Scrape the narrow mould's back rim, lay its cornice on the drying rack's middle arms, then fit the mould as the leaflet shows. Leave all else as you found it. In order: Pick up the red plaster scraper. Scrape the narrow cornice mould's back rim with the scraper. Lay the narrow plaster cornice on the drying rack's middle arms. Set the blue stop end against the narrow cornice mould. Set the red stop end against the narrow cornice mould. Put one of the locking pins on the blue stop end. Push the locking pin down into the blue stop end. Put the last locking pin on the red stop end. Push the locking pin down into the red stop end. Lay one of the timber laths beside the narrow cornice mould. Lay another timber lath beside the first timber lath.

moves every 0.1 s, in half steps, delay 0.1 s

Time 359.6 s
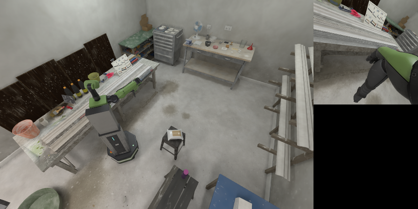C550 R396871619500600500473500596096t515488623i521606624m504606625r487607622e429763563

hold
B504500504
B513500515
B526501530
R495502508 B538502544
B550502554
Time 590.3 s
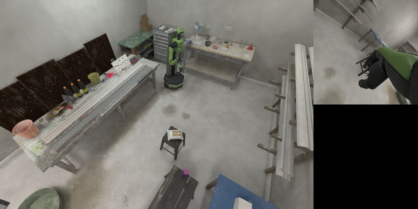C550 R597880775487595472536478409036t515521625i521572625m504572625r488573622e555886851

B454501489
B457501490
B461501490
B464501491
B467501493
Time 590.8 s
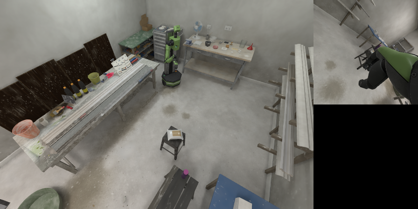C550 R578880797486595472531478408036t515521625i521572625m504572625r488573622e539886874

B471501494
B475500495
B478500496
B482500496
B486500496
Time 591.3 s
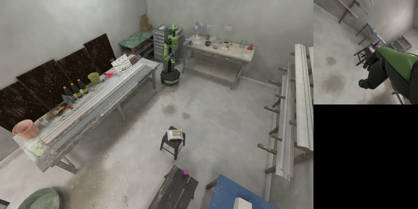C550 R567880811485595473529478407036t515521625i521572625m504572625r488573622e530886889

B490500497
B494500497
hold
B502500495
B507500488
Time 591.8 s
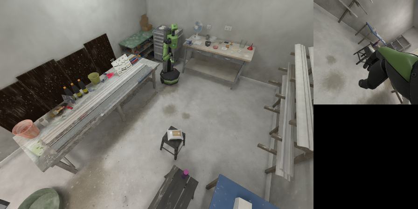C550 R564880816485595473528478407036t515521625i521572625m504572625r488573622e528886894

B512500480
R500502498 B517500472
B521500465
R498502500 B525499458
B530499452
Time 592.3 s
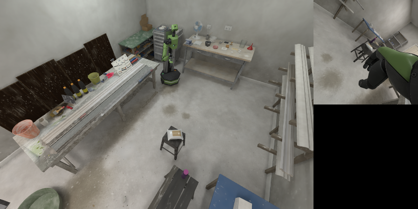C550 R555880810483595474521478405036t515521625i521572625m504572625r488573622e525886890

B534498446
B538498440
B541497436
B544497431
R498500500500502500500 B547497427
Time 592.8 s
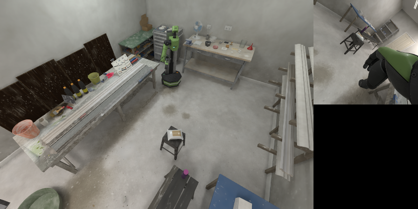C550 R530880798478595478502478403036t515521625i521572625m504572625r488573622e517886884

B550496424
R498500498500500500500 B551496421
B553496420
B554495419
B555495417
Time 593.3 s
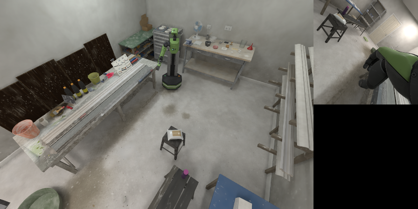C550 R491880791472595485473478406036t515521625i521572625m504572625r488573622e503886877

B555495418
B554495419
R500500502 B554495420
B553495423
B552496424
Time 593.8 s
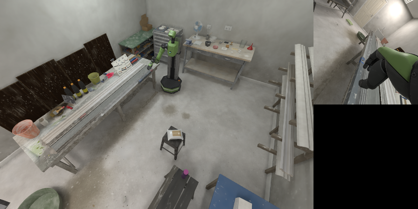C550 R448880797469595495445478420036t515521625i521572625m504572625r488573622e486886874

B549496428
B547496430
B545496434
B541497440
B538497445
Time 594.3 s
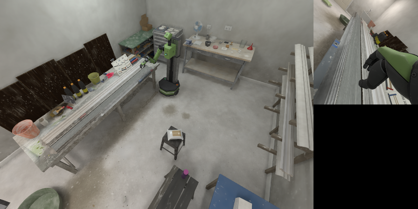C550 R413880813469595504424478439036t515521625i521572625m504572625r488573622e471886876

R502498500 B534497450
B530498456
B526498464
B522498470
R500500500 B517499477
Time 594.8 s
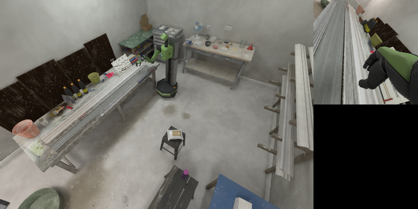C550 R392880828470595509414478454036t515521625i521572625m504572625r488573622e462886880

B512499484
R498502496 B508499488
hold
hold
hold
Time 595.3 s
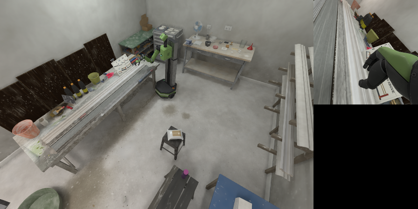C550 R387879833471595511412478459036t515521625i521572625m504572625r488573622e458886879

hold
R480502526502514496500 B500500500
R462500553501530492500
R457496566503534492500
R462492567503534492500
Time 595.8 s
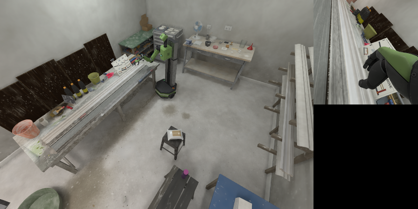C550 R383879839475596514407481468036t515521625i521572625m504572625r488573622e454884882

R466490571503536494500
R468490571505534494500
R470492573507534493500
R472492577507534493500
R476492578508534495500
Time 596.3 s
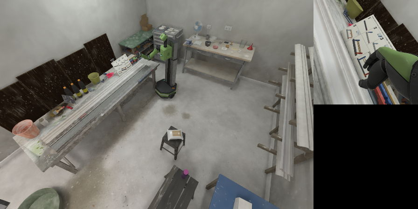C550 R374876860488596524401488499036t515521625i521572625m504572625r488573622e445874892

R478492578508534495500
R477496580509534493500
R473500585509534493500
R469504587509532493500
R467506587509530493500
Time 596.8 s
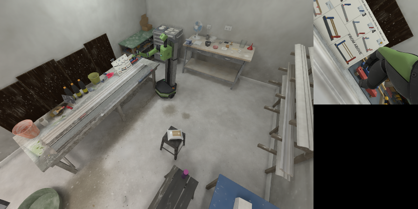C550 R369873885503595532405493531036t515521625i521572625m504572625r488573622e440865902

R463508587509526493500
R459512586507522493500
R465514561506514496500
R478510524
hold
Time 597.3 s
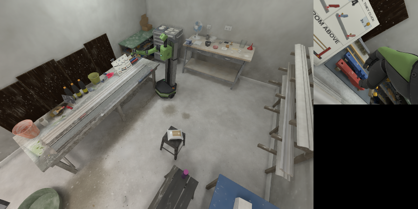C550 R361875909517592536414496551036t515521625i521572625m504572625r488573622e436857907

hold
hold
R489504491500502500500
hold
hold
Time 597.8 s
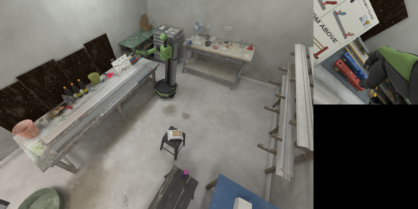C550 R361875910517592536414495551036t515521625i521572625m504572625r488573622e436857908

B494500504
B488500509
B488500507
hold
hold
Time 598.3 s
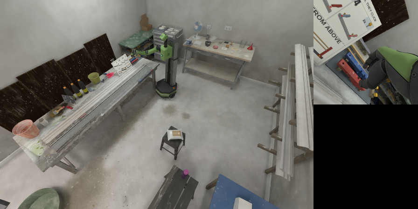C550 R362876907517591537413496550036t515521625i521572625m504572625r488573622e438857908

hold
hold
hold
hold
hold
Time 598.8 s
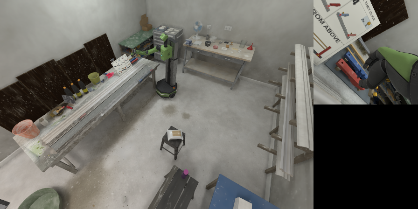C550 R362875908516592537414495550036t515521625i521572625m504572625r488573622e438856908

hold
R500500500
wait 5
R498502500
hold
hold
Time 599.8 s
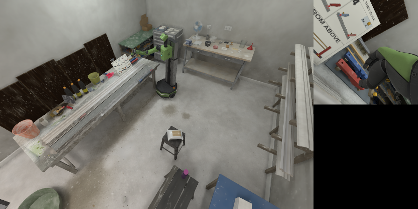C550 R362875908517591537414495550036t515521625i521572625m504572625r488573622e438856908

R477516532500504500500
R457530566500508498500
R455534582498510498500
R461534584498510498500
R467534585498508500500
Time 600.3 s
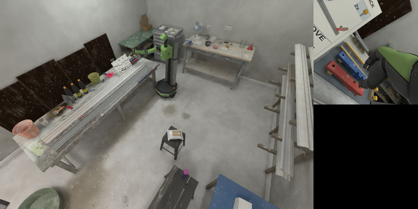C550 R354881922520592535417497555036t515521625i521572625m504572625r488573622e436853908

R475534588498508500500
R483536590498506500500
R491534585498506500500
R496520552
R497506516500500500500
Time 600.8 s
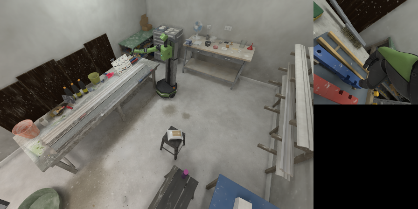C550 R350890945524592530421500561036t515521625i521572625m504572625r488573622e432846909

hold
hold
R491524489496498502500
R484546477492494503500
R481552469492492503500
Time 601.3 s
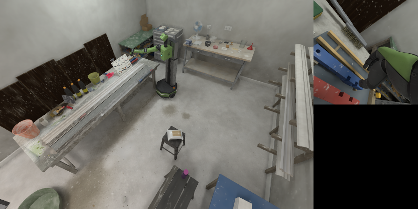C550 R349894944522593529420501560036t515521625i521572625m504572625r488573622e432845908

R482548471492492505500
R489548483494496504500
R496546494496498504500
R498540498498500504500
R498532498498500504500e502506496
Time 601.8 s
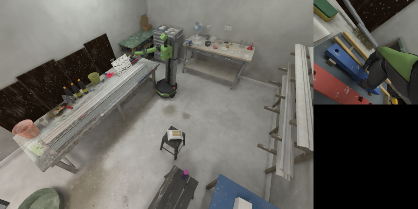C550 R346907939518595524417501556036t515521625i521572625m504572625r488573622e430846903

R500522500e499496494
R500512500498500502500
R500510500
hold
hold
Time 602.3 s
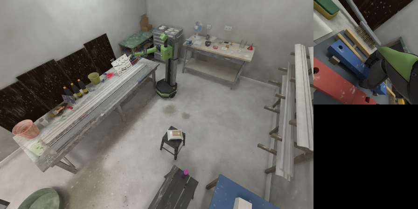C550 R346911939516596523417500556036t515521625i521572625m504572625r488573622e430847902

R498500498
hold
hold
Rt500506500i500496500m500495500r500494500
R498502498500498500500
Rt500506500i500496500m500495500r500494500
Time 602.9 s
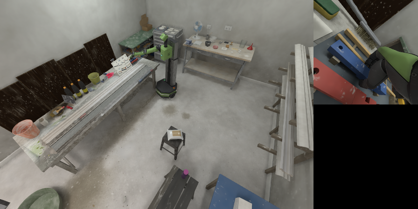C550 R346911939516596523417500556034t515522625i521571625m504571625r488572622e430847902

R498500498t500501500i500496500m500498500r500494500
R498490500502500500500i500496500m500500499r500499500
R498474500504500498500t500506499i500499500m500499500r500498499
R498452500503502494500t501516496i500496499m500497499r500498499
R500434498503502492500t501522493i500492497m500494498r500497499
